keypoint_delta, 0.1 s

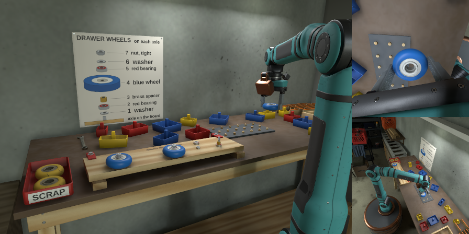R 450 209 1106, 1 100 0, 66 0 -75, 75. Base. Camera 345, 0 24 97, 100 -1 0

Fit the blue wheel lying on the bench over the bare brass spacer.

R452500453498500482501500513 B500500500
